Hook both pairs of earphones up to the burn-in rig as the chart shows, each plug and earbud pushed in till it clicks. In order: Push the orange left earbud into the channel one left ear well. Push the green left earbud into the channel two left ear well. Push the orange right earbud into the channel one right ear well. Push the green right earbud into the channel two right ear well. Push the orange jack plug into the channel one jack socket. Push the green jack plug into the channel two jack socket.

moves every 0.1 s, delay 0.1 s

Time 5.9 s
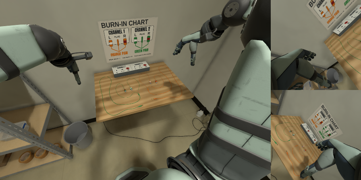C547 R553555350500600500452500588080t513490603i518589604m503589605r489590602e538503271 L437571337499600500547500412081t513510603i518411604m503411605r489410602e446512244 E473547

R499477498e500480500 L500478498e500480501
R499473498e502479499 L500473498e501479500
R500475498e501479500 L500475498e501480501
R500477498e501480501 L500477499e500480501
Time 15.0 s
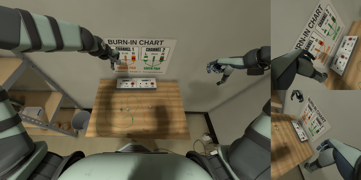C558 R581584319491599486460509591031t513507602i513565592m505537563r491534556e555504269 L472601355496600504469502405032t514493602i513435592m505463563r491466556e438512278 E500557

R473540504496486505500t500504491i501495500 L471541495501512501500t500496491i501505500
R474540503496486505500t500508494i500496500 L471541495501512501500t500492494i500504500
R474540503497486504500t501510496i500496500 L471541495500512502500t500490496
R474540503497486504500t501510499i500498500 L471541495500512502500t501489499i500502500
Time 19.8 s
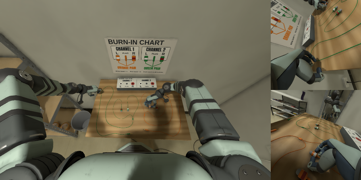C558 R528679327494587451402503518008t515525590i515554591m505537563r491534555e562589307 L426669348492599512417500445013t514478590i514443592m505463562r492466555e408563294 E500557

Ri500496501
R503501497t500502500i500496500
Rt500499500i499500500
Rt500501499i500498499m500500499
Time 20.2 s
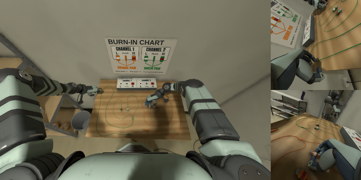C558 R528679327494587451402504518004t515527591i515551592m505537563r491534555e562589307 L426669348492599512417500445013t514478590i514443592m505463562r492466555e408563294 E500557

Rt500504497i501495497m500500497r500500498
R502499498t500507496i501493497
R501496498m500500497r500500498
R500493498t501504499i501496500m500500497r500500498
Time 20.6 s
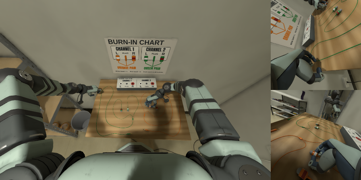C558 R529679326495587451402504518003t515527589i515549590m505537560r491534554e562589307 L426669348492599512417500445013t514478590i514443592m505463562r492466555e407563294 E500557

R500491498501500500500t501502500i500498501r500500498
R500489498505499500500i500498500m500500497r500500498
R500487498509498500500r500500498
R500487498512497500500t501504498i501496498m500500498r500500498
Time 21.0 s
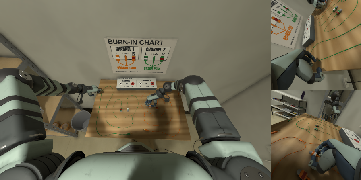C558 R528676326495588453402504518003t515527590i515549592m505537557r491534551e559583308 L426669347492599512417500445013t514478590i514443592m505463562r492466555e407563294 E500557

R500490498512497500500
R501494499507498500500
Rt500504499r500501499
hold
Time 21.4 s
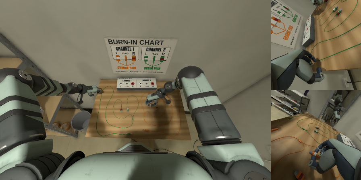C558 R529672327496594467401501515003t515527590i516549591m505537555r491534550e553573309 L426669347492599512417500445013t514478590i514443592m505463562r492466555e408563294 E500557

hold
R497491504506499501500
R492483509512497502500
R485481513515496502500
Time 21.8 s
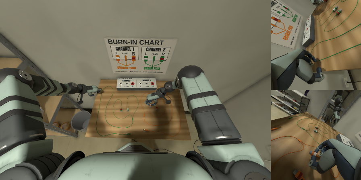C558 R528671327496595470401500514003t514527590i516549591m505537555r491535549e552572309 L426669347492599512417500445013t514478590i514443592m505463562r492466555e407563294 E500557

R479483515517496502500
R476485516518495502500
R474487516518495502500e488486497
R473489516518495502500e494488498
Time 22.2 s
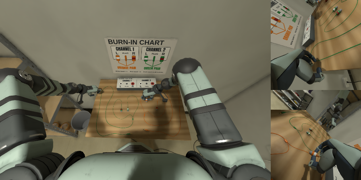C558 R519664335493600494400494506003t514527590i516549591m505537555r491535549e544563308 L426669347492599512417500445013t514478590i514443592m505463562r492466555e407563294 E500557

R473490515518495502500e492490497
R472492514518495502500e494494498
R472493515518495502500e498497499
R472493516518495502500e498499499
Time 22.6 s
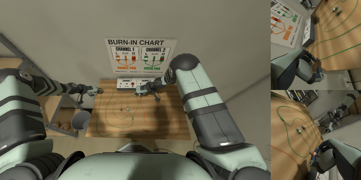C558 R506660343489597521401490496003t514527590i516549591m505537555r491535549e541558307 L426670347492599512417500445013t514478590i514443592m505463562r492466555e408563294 E500557

R472494515518495502500e497504500
R472496515518496502500e498508501
R472497516518496502500e498513502
R473497517518495502500e501515502
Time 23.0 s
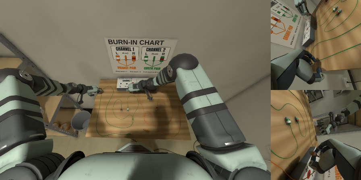C558 R493657351484588545402489486003t514527590i516549591m505537555r491535549e540559306 L426670347492599512417500445013t514478590i514443592m505463562r492466555e408563294 E500557

R473498517518495502500e503520503
R474499518518495502500
R475500519518495503500t501505498i500496498m500501499e494529501
R476502521518495503500t502506498i501495498m500501498r500501499e497534498
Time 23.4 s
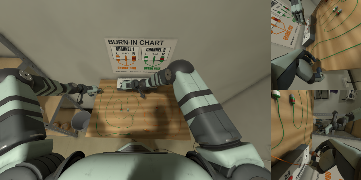C558 R480656360477572566403491476003t514527590i516549591m505537555r491535549e539566307 L426670347492599512417500445013t514478590i514443592m505463562r492466555e408563294 E500557

R480503522517496502500t502507497e496539498
R486504520513497501500t500507497i501493497
R492505515508498501500t500508496i501492496m500500499r500500499 L501499499
R498502509504499501500t500507497i501493497
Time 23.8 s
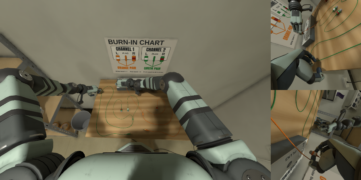C558 R471657370470554579405495468003t515528590i516549591m505538554r491536548e537581306 L426670347492599512417500445013t514478590i514443592m505463562r492466555e408563294 E500557

R501501504t501504498i501496498
R501500501501500500500
Ri500496499m500500501r500500501
hold
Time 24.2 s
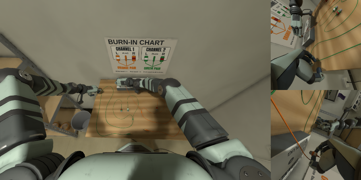C558 R470658373469550581406496467003t514527590i516548591m505538553r491536547e537586305 L426669347492599512417500445013t514478590i514443592m505463562r492466555e408563294 E500557

hold
R502504498499500499500
R502509498498500498500
R502510498
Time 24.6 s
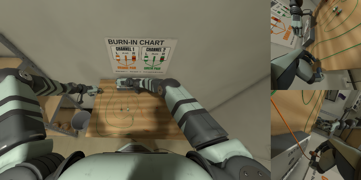C558 R470659373469551580406496467003t515527590i515549592m505538554r491536548e537587305 L426669348492599512417500445013t514478590i514443592m505463562r492466555e408563294 E500557

R501507499500500499500
R501506498
R501505498
R501504498
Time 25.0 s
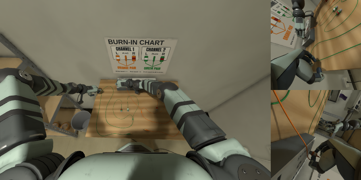C558 R470663373470552580406498467003t515527590i515549592m505538554r491536548e537591303 L426669347492599512417500445013t514478590i514443592m505463562r492466555e408563294 E500557

R501503498
R501504497
R501503498
R501504498t501506498i501495497
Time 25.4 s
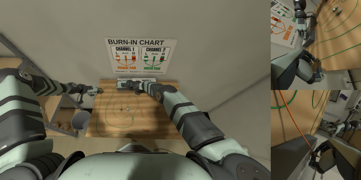C558 R470666374470552580406497467003t514527590i515548592m505538554r491536548e536594302 L426669348492599512417500445013t514478590i514443592m505463562r492466555e408563294 E500557

R500504498
R500503498t501507498i501494497r500500499
Rt502508497i501493497m500500499
Rt502509497
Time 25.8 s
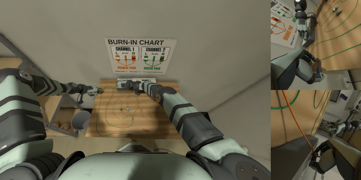C558 R470666374470552580406497467003t513527590i515548591m505538554r491536548e536597302 L426669348492599512417500445013t514478590i514443592m505463562r492466555e407563294 E500557

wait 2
Rt502505498i501497498m500500502r500500502
R500501498t501499501i499504500m500500505r500499504
Rt501494502i499509500m500499509r500500506
Rt501494502i499509500m500499507r500499505
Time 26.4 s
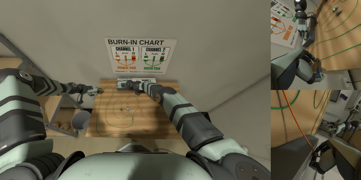C558 R470666374470552580406497467003t513527589i515549591m505537555r491535549e536597302 L426669348492599512417500445013t514478590i514443592m505463562r492466555e407563294 E500557

Rt501494502i499508501r500499504
Rt502496501i500503501m500500502r500499503
Rt502497500
Rt502497500i500499500
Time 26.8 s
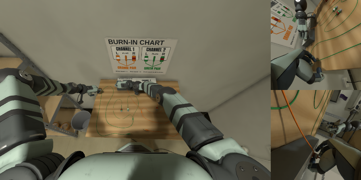C558 R470667374470552580406498467013t513522591i514558592m505536562r491534555e537597302 L426669348492599512417500445013t514478590i514443592m505463562r492466555e408563294 E500557

hold
R503499498
R502498498t502499501
R502498498
R503498495
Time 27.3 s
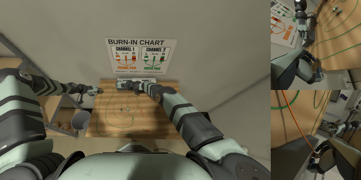C558 R470666374470552580406498467014t514520590i514557592m505537562r491534556e537596302 L426669348492599512417500445013t514478590i514443592m505463562r492466555e408563294 E500557

R504498491t502500500
R506496483
R510493476499500500500t502501500
R518489470497502500500t500501500
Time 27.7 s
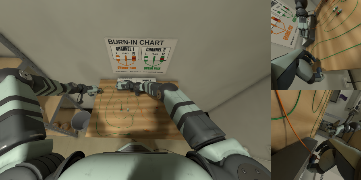C558 R471666370470553580406498467014t515520591i514557592m505537562r491534556e537590304 L426669347492599512417500445013t514478590i514443592m505463562r492466555e408563294 E500557

R524487466495505501500t499501500 L502498498
R530488470492508501500t498501500e515465506 L510497494497502499500
R535490477488511501500 L521496490493505498500
R539493485487512502500 L534494486490507498500
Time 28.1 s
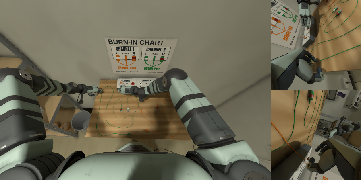C558 R481662357476559577404495474013t515521591i514557592m505537562r491534556e541573307 L428669347493599510416500446013t514478590i514443592m505463562r492466555e408562294 E500557

R541497489487511502500 L542494482487509497500
R542499492487511501500 L545494480485510496500
R542500494487512501500 L545495480485511496500
R542502496487512501500 L545497480486511496500
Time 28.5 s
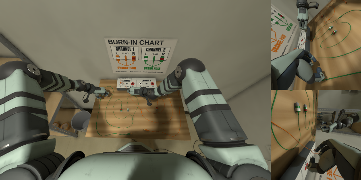C558 R499661352488573568401490493013t514521591i514557592m505537562r491534556e550564309 L444667339498600492410495458013t514478590i514443592m505463562r492466555e416559298 E500557

R542503496487511501500 L545498479486510495500
R542504497487511501500 L545500479485510495500
R542505498487512501500 L545502479485510496500
R542505498487512501500e525497497 L545505480485510496500
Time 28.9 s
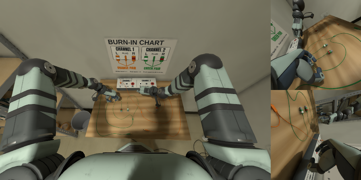C558 R518663350498585553401489513013t514521591i514557592m505537562r491534556e560560308 L464667330502595470404494474013t514478590i514443592m505463562r492466555e426562303 E500557

R542506498487512501500 L543508481486510496500
R541506499487512501500 L534510484491507497500
R541506499487512501500 L523511488496503498500
R541506498488511501500 L512510493498501499500
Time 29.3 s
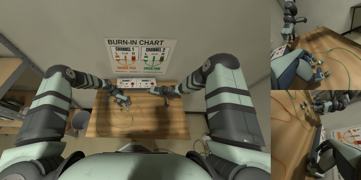C558 R536666350504594535406492533013t514521591i514557592m505537562r491534556e570558307 L482670322501588452401495489013t514478590i514443592m505463562r492466555e436572306 E500557

R539507499488511501500 L505507496
R533506499489510501500
R524504499492507500500 L499501499501500500500
R513502499496504500500
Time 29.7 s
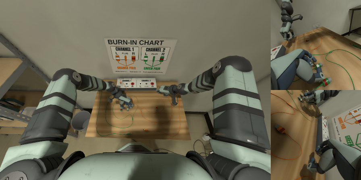C558 R553669349507598516413498549013t514521591i514557592m505537562r491534556e578559305 L486673320501587450401496490013t514478590i514443592m505463562r492466555e438576307 E500557

L499499499
hold
R499499499
hold
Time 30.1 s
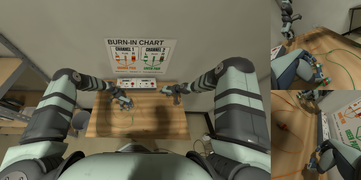C558 R557670349507599512415500552013t514521591i514557592m505537562r491534556e579560305 L486673320501587451401496490013t514478590i514443592m505463562r492466555e438576307 E500557

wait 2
R499500499 L498500499
hold
R499499499
L500499499
